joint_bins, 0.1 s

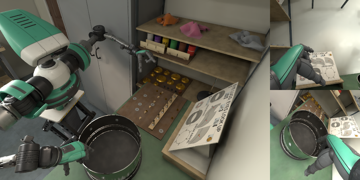R joints 104 94 -86 116 117 -73 -48, 382 -326 222, 13 -6 -99, 38 93 -1, 72, tips 15 -12 123, 15 106 124, 6 44 75, -10 40 66, -22 39 60. L joints 13 100 -11 118 49 16 81, 501 233 348, 47 -76 -45, -68 2 -74, 72, tips 15 12 123, 15 -106 124, 6 -44 75, -10 -40 66, -22 -39 60. Torso joints 344. Base. Camera 668 -486 833, -24 70 -68, 95 32 0

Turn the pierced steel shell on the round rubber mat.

127 128 127 128 127 129 127 190 128 128 128 128 128 128 128 128 128 128 128 128 128 128 128 136 120 118 130 137 116 98 190 128 128 128 128 128 128 128 128 128 128 128 128 128 128 128 130 128 128 128
